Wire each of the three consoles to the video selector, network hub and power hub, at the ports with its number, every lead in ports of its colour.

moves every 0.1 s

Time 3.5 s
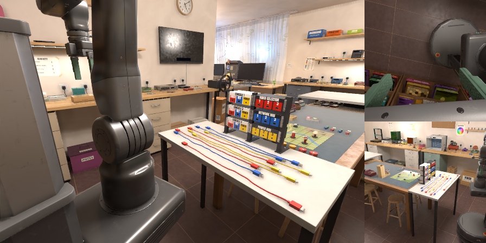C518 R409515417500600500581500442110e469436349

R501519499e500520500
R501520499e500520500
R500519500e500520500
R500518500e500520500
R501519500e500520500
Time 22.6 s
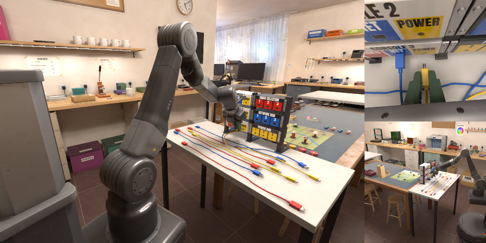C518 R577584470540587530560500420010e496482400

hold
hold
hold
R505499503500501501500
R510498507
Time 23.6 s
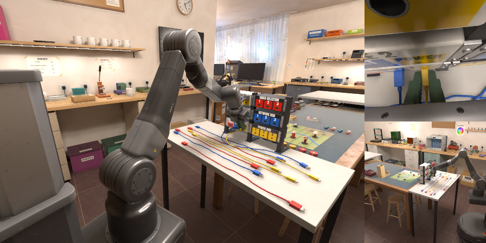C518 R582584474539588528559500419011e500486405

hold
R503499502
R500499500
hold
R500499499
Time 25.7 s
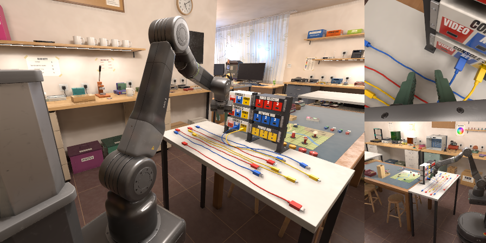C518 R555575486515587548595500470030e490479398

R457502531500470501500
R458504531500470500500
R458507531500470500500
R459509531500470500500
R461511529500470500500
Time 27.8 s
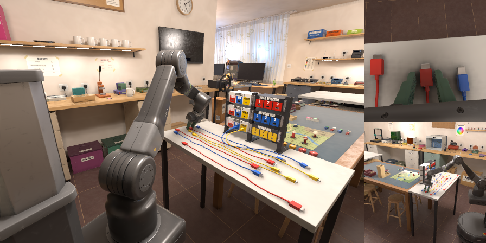C518 R512600520470587539579500561030e490499428

hold
hold
R500499499501500500469
hold
R500499499500500500500
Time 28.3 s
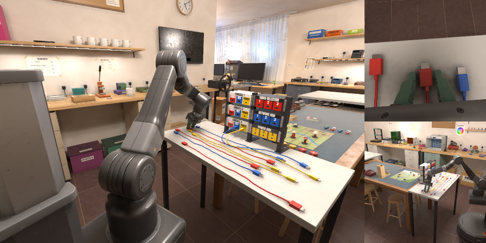C518 R512600520470586540579500561030e490499428

hold
hold
hold
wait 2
R506488495500506500500
R514478489500513500500
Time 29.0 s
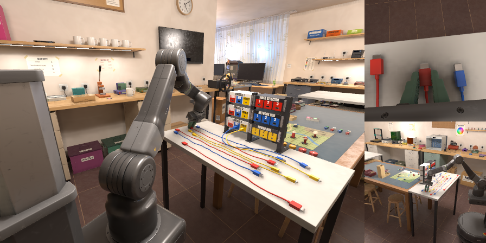C518 R514597519472586542583500555018e489498426

R521475483500520500500
R525479480500526500500
R528482478500529500500
R530485477500530500500
R531489476500530499500
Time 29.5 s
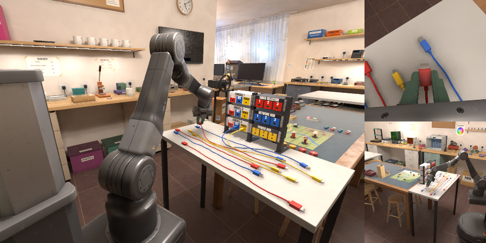C518 R529587507496586550600500507018e487487413

R532491475500530499500
R533493476500530500500
R533494476500530500500
R534496476500530500500
R535497477500530500500
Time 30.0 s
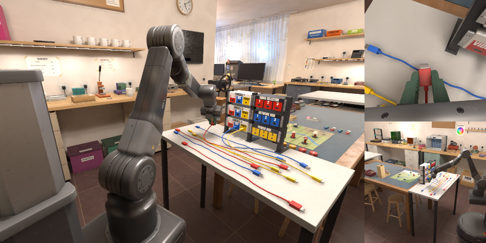C518 R548584494524587544588500452018e487482407

R536500480500530499500
R536502483500529499500
R530502488501523500500
R522502494501516500500
R511502497500508499500
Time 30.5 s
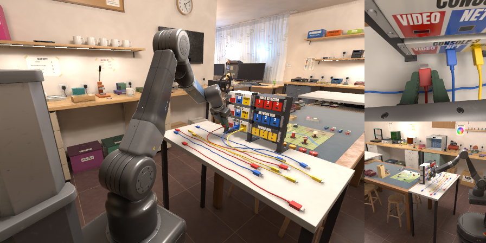C518 R564585488541586530560500420018e491485409

R503500499
hold
hold
R505499503500500501500
R509499507
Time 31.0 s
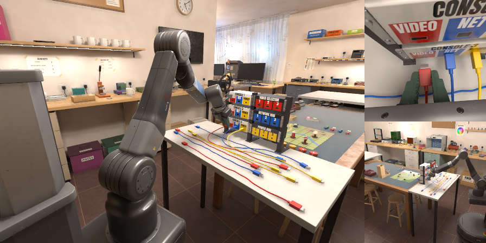C518 R566585489541586530560500420018e492486410

R510500508
R508499507501501500500
R509499506
R511499508
R510499507
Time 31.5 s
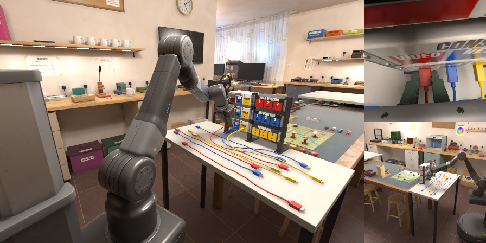C518 R570585492539587529559500419019e495489413

hold
R503499503
R500499500
hold
hold
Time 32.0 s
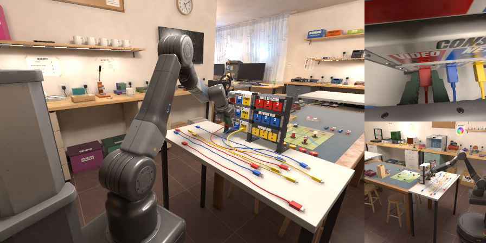C518 R570585492540587530559500419018e495489413

hold
R500499499500500500500
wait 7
R499499499500500500512
hold
hold
hold
hold
hold
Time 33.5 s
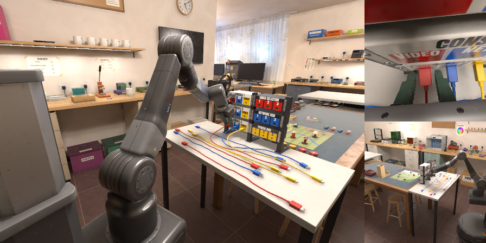C518 R569585492540587530559500419030e494489413

R499497498500501500500
R496488491500506499500
R494479481500512499500
R496476468500521500500
R501478455500528500500
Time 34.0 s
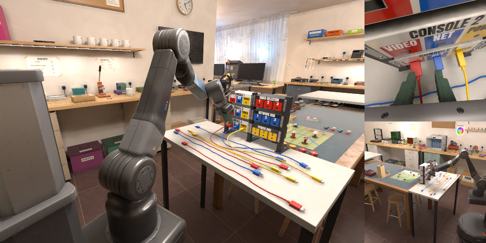C518 R568578484545586521542500409030e491484407

R508484443500530500500
R514491435500530500500
R518498433500530500500
R519502434500531500500
R520506434499531500500
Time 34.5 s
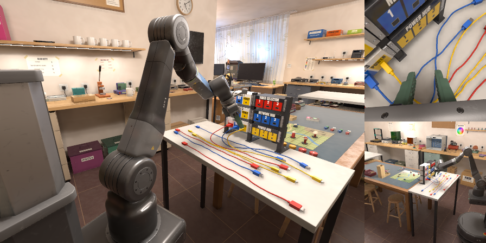C518 R575574450550586494486501401030e491478396

R521510435499530500500
R520512437500530500500
R518514439500531500500
R514514446499531501500
R511513456499528501500
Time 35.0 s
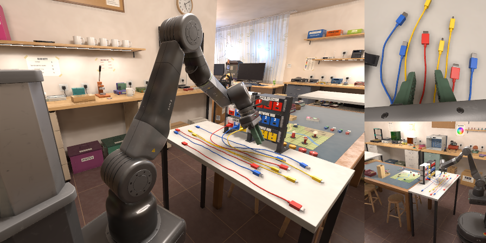C518 R585580416537587467433500425030e500480392

R507511467499522500500
R504509476500515500500
R502504487500508500500
hold
hold
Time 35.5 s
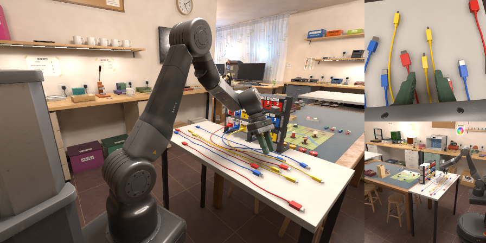C518 R588584405527587458417499444030e506482392

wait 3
R498500500
hold
R499499500
hold
hold
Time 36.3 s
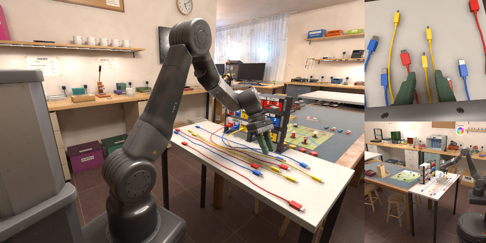C518 R588585406528587458417499444030e506482392

R504510493500499499492
R508521487500497499500
R509526485500497500500
R508524487500497500500
R507519490
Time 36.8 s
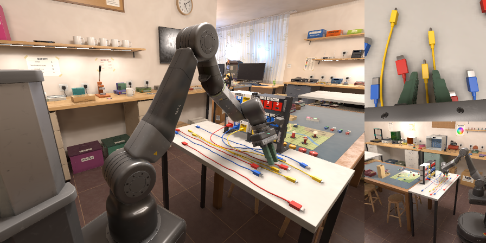C518 R592595400530586459420500441022e512485392

R504513493
R502506496
hold
hold
R499499500500500500477
hold
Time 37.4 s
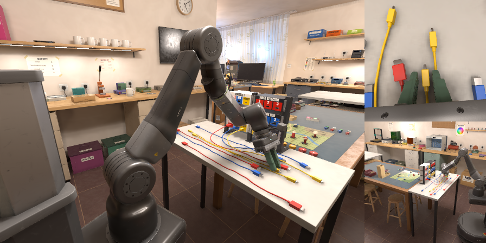C518 R593599398530586459420500440022e514487393

hold
hold
hold
hold
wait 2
R498488507500495500500
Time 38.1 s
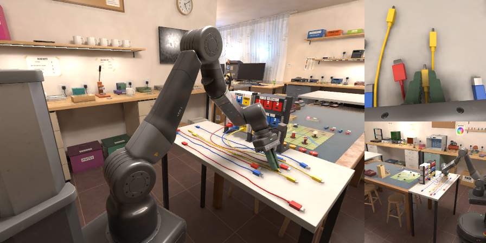C518 R593598398530586460420499439010e514487393

R496478516500488500500
R495476524501480500500
R495479529501473500500
R494483532500471499500
R493486534500471499500
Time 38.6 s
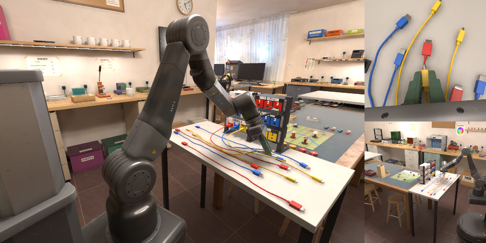C518 R591587414545586477455500411010e504480390

R493488536500470500500
R493491536500470500500
R494493536501471500500
R494494537501471500500
R494495538500471500500
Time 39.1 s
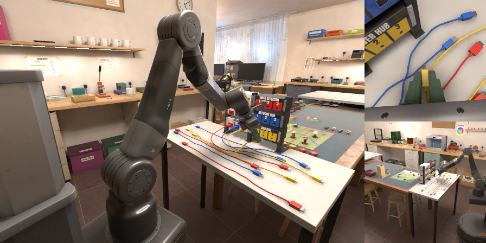C518 R588583434550586505510500401010e498478390

R495497538500471500500
R497500538500470500500
R500501536500471500500
R502502529500478500500
R503502521501485500500
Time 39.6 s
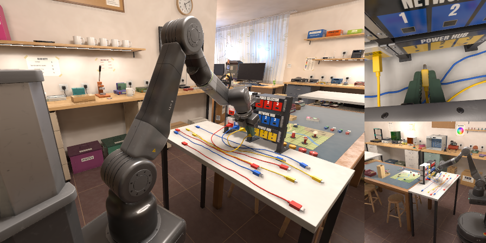C518 R588584453542586528555500417010e500480394

R501501511501492500500
R500499503500497500500
hold
hold
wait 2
R505500502
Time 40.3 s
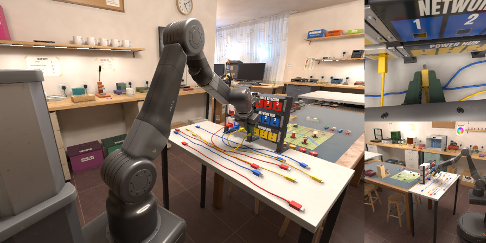C518 R588584455540586530560500420010e501481395

R510500506500500499500
R510501507
R508499506
R509499506
R511499508
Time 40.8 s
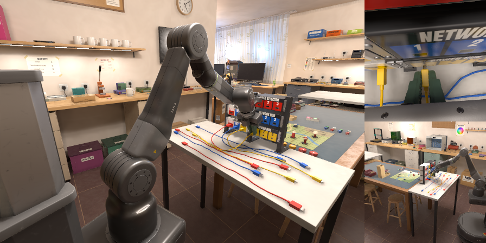C518 R593584459540587530560500420010e505484398

R510500507
hold
R503500502
R500500499
R499500499
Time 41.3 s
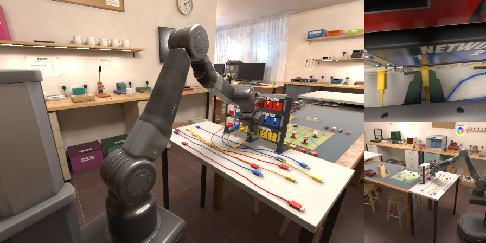C518 R594584459540586530560500420010e505485398

hold
hold
R500500499500500500512
hold
hold
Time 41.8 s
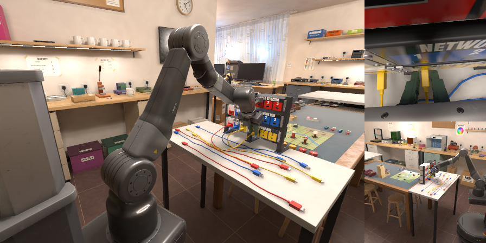C518 R594585459540586530560500420022e505484398

hold
R496493495500503500500
R491485486500509500500
R488481475500516500500
R491483465500524500500
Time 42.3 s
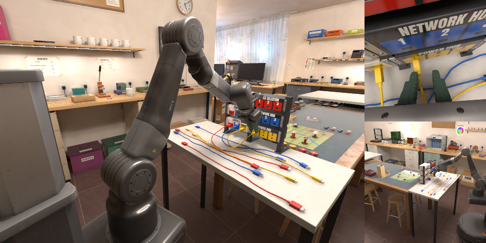C518 R590579451545586522544500410022e500481394

R495488458500529500500
R499493454500530500500
R502498453500530500500
R503501454500530500500
R504503454500530500500
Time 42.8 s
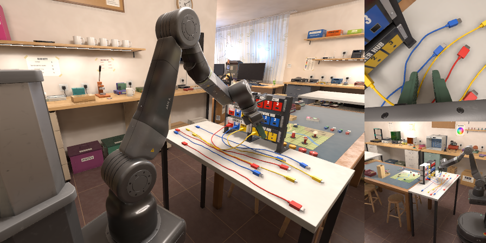C518 R591577426550586494488500401022e497477388

R505505454500530500500
R505507454500530500500
R504508455499530500500
R503508455499530500500
R503509456500530500500
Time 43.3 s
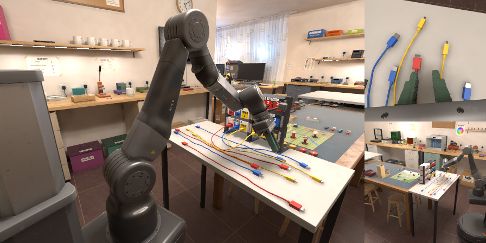C518 R593581401538586468436500423022e503478386

R502509461500526500500
R500507469500519500500
R499505479500511500500
R499502491500505500500
hold
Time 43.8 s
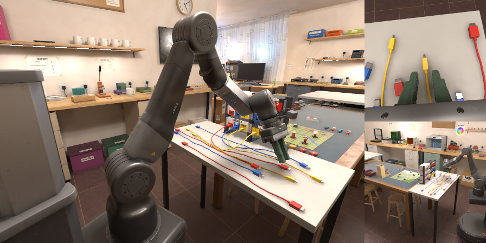C518 R594585389529587459418500443022e508480384

hold
hold
R502511495500498500500
R506523489500497500500
R508527487500497500500
R507525488
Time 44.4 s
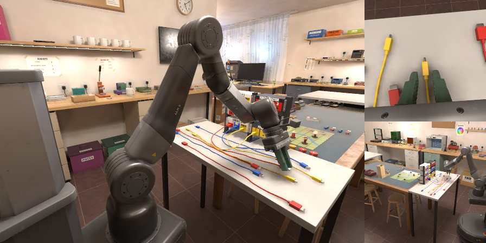C518 R597593386530587460420500440022e513483385

R505520491500499499500
R504513494
R501506496
hold
R499499500
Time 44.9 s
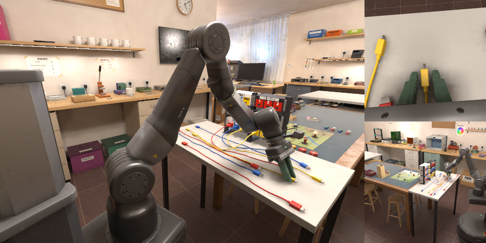C518 R599600383531586460421500439022e518486385

hold
R499499500500500500477
hold
hold
hold
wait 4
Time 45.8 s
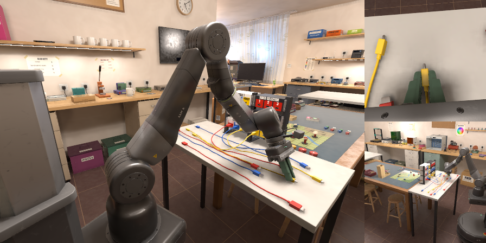C518 R599600383531586460421500439011e518486385

R498488508500494500500
R497478518500487500500
R495476527500480500500
R495479533500474500500
R495482537500472500500
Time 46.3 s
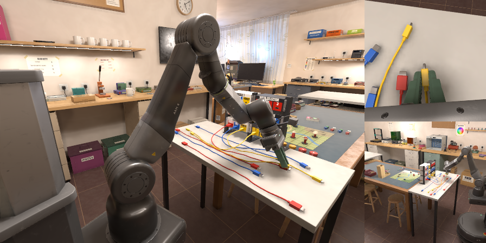C518 R597590394541586471442500419011e509481384

R494485539500471500500
R494489540501471500500
R494490541501471500500
R494492541500471500500
R494494542500471500500
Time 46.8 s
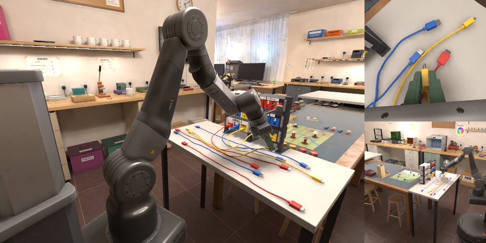C518 R595585417550587497494499400011e501478385

R495496542501471500500
R496498542501471500500
R497500542500471500500
R499501540500472500500
R501502532500477500500
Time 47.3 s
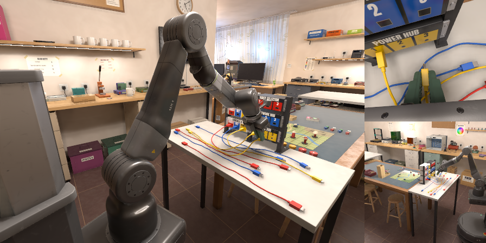C518 R594584440544587524547500412011e502480390

R502502523500484500500
R501501511500492500500
hold
R499499499
hold
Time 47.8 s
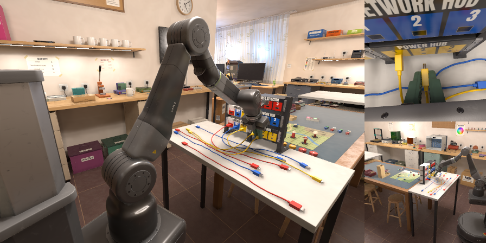C518 R594585446540587530560500420011e504481392

R500499500
R505500503
R510500507
R510500507
R509499506500500499500
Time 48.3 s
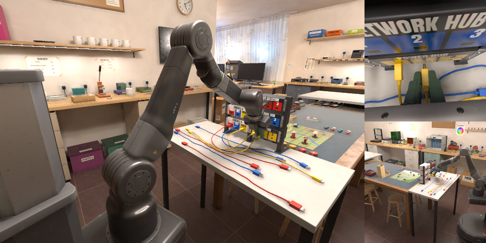C518 R598585449540587530559500420011e507483394

R509499507
R512499509
R510500507
hold
R504500503
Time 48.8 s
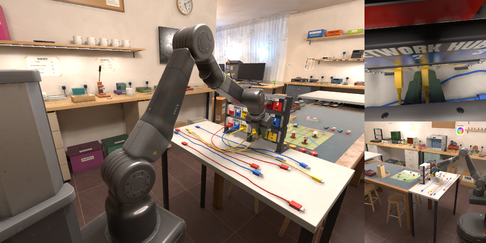C518 R600585450539587529559500420011e509485395

R501500500
R500500500
hold
hold
R500499500500500500500
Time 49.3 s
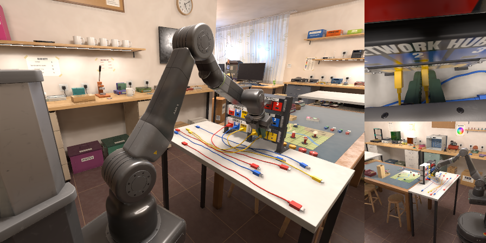C518 R600585450540587530559500420011e508485395

hold
hold
hold
R499499499
hold
hold
hold
R499499499500500500512
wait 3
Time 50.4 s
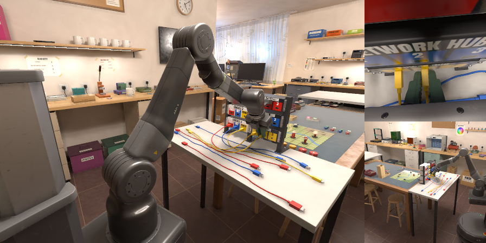C518 R600585450540587530559500420021e508484395

hold
R499499500
R498497499500501500500
R493489493500506500500
R490481485500512499500
R494481475500520499500
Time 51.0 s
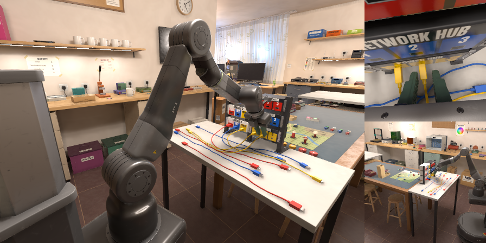C518 R598581447543587526552500414023e504482392

R501486469500527500500
R507492466500529500500
R511496465500529500500
R513498464500530500500
R514501465500530500500
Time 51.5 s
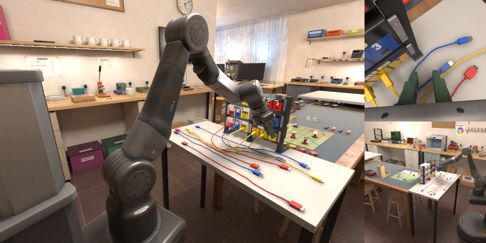C518 R602577428550587500500500400023e504480389

R515502466500529500500
R515503467500529499500
R515504467500530499500
R514505467500530500500
R514506468500529500500
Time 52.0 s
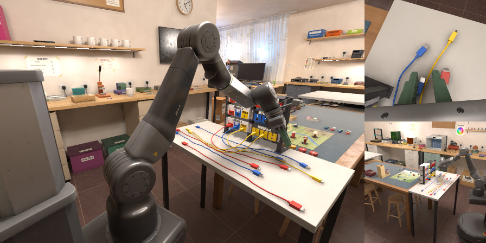C518 R611579410542587473446500416023e513485391

R514506468500529500500
R513507468500529500500
R512507469500527499500
R509506474500521499500
R507505479500514500500
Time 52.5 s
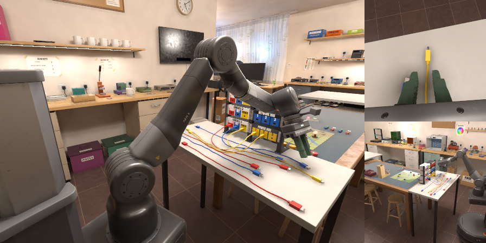C518 R618584393524587456412500453023e526494390

R503503488499507500500
hold
R499498500500500500500
R499498500
hold
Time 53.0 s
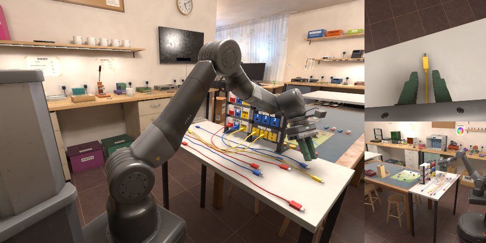C518 R619584390520587454409500459023e528496390

R499502499
R502512493
R505523487
R505527484
R505525486
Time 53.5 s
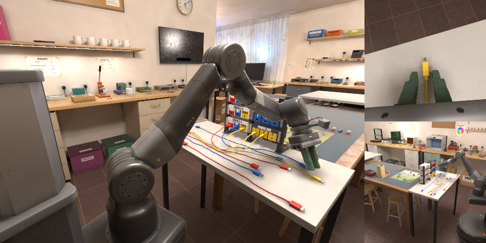C518 R621593386520586454409500459023e532499389

R503519489
R502513492
hold
hold
R499499500
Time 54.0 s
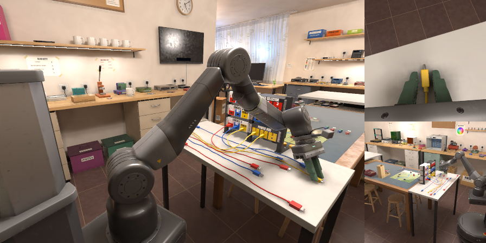C518 R622599382520586454409500459023e535501388

hold
R499499500500499500477
R499499500
hold
hold
hold
